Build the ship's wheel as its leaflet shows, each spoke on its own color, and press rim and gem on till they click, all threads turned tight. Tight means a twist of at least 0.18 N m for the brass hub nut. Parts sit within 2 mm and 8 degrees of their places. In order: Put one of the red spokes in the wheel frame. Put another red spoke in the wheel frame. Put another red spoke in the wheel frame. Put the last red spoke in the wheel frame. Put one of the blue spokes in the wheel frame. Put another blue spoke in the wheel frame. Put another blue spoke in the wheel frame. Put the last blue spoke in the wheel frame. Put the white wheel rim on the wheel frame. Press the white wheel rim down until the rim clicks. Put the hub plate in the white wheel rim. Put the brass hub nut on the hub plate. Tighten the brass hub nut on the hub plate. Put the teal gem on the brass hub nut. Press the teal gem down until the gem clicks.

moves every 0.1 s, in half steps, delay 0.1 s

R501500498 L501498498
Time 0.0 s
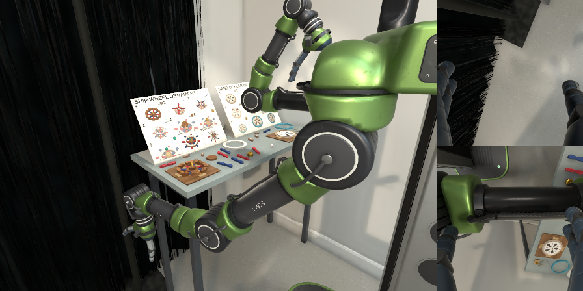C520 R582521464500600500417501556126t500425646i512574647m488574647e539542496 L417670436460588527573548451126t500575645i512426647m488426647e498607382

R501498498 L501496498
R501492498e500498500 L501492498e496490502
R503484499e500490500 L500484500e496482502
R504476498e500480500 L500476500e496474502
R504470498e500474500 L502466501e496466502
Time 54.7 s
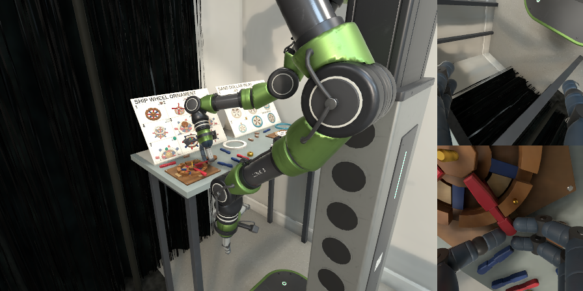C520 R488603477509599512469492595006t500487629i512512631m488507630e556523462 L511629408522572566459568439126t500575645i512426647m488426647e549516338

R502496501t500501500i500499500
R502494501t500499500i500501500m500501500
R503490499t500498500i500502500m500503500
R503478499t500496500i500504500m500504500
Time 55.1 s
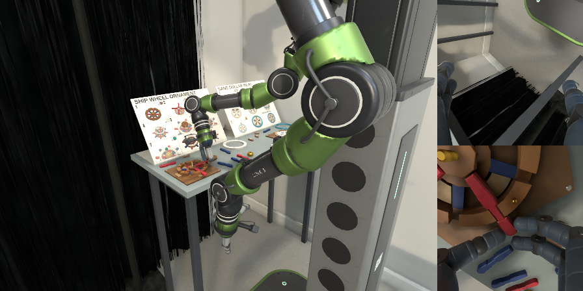C520 R488603477509599512469492595007t500486629i512513631m488508630e556523462 L511629408522572566459568439126t500575645i512426647m488426647e549516338

R504464500502502501500t500496500i500504500m500505500
R515444506501508505500t500498500m500507500
R529434517499518509500t500499500i500501499
R556446536497536510500
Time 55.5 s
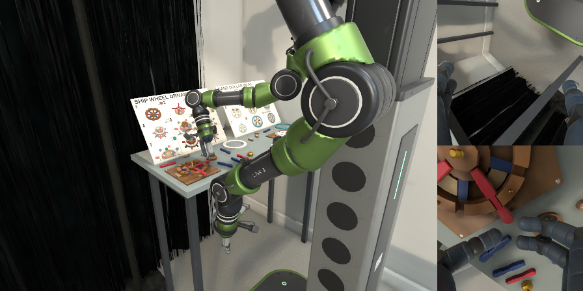C520 R489597478508599512471491595016t500483629i512517631m488514630e559525461 L510629408522572566459568439126t500575645i512426647m488426647e549516338

R580468550492552509500
R604490567489566507500m500501501
R616504574488574509500
R611522571489572510500
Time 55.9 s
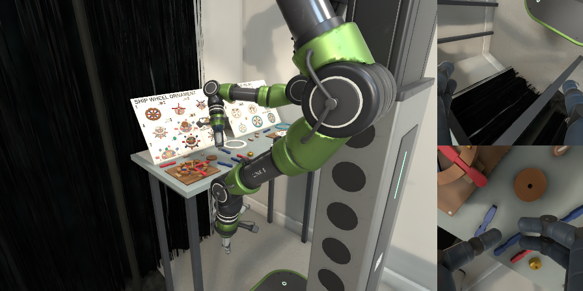C520 R502591486505600506502494600017t500482629i512517631m488517630e573529460 L511629408522572566459568439126t500575645i512426647m488426647e549516338

R595538559492564509500
R569542541496546507500
R545536527500530504500
R522524513
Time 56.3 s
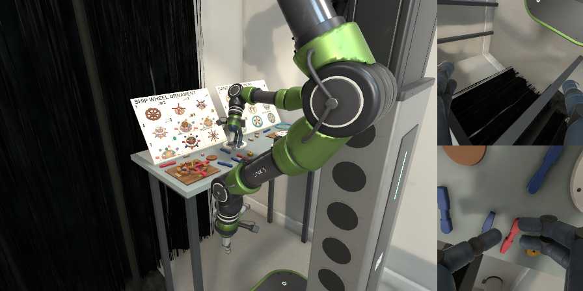C520 R517597495501600499536500593017t500482629i512517631m488517631e586531456 L511629408521572566459568439126t500575645i512426647m488426647e549516338

R510512506
hold
hold
hold
R500520500
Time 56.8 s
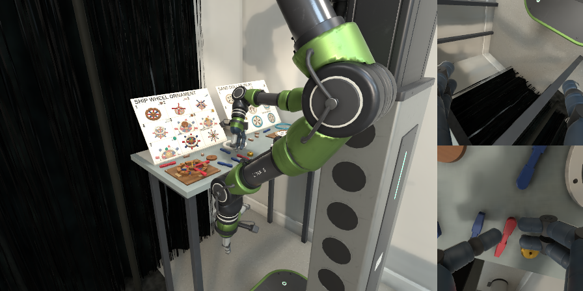C520 R519599497500600500539500592017t500482629i512517631m488517631e588532455 L511629408522572566459568439126t500575645i512426647m488426647e549516338

R500538500
R501546503
R502540501
R500524500
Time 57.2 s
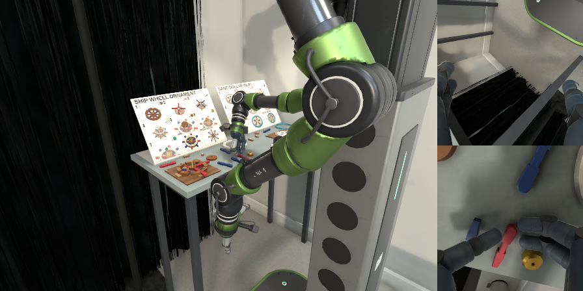C520 R519605497500600500539500592017t500482629i512517631m488517631e587532456 L511629408522572566459568439126t500575645i512426647m488426647e549516338

R501512498
hold
hold
Rt500498502
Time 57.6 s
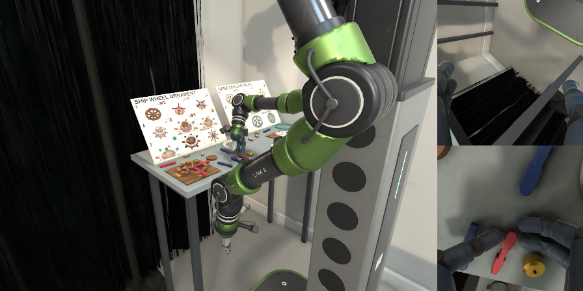C520 R519606497500600500539500592016t500483628i512517631m488517631e587531456 L511629407521572566459568439126t500575645i512426647m488426647e549516338

hold
Rt500503502i500495500m500495500
Rt500503501
Rt500504501i500495500m500495500
Rt500504501i500495500m500495500
Rt500499501i500495500m500499500
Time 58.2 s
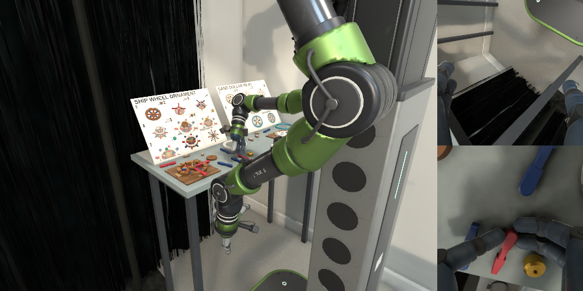C520 R518606497500600500539500592009t500486628i512512631m488513631e587532456 L511629407521572566459568439126t500575645i512426647m488426647e549516338

Ri500495500
Ri500495500
Rt500501500i500500499m500498499
Rt500503500i500500499m500497499
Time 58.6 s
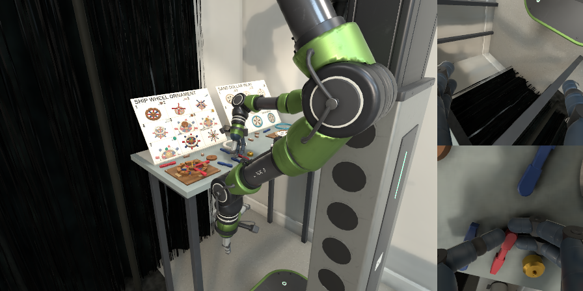C520 R518606497500600500539500592006t500486628i512506631m488512631e587532456 L511629408521572566459568439126t500575645i512426647m488426647e549516338

hold
hold
hold
R503496499
R500484500
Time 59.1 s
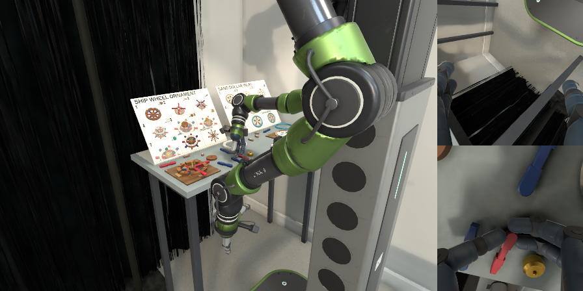C520 R518606497500600500539500592005t500487628i512507630m488512631e587532456 L511629407522572566459568439126t500575645i512426647m488426647e549516338

R490466497
R473450491
R450434482500498500500
R427428475
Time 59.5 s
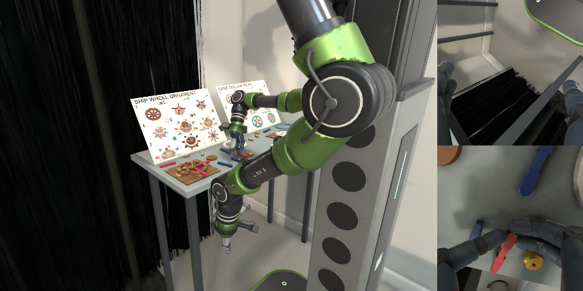C520 R517602497500600500539500592005t500487629i512507630m488512631e587532456 L511629408522572566459568439126t500575645i512426647m488426647e549516338

R405440469
R389460464498496499500
R381480461
R377486459498496499500
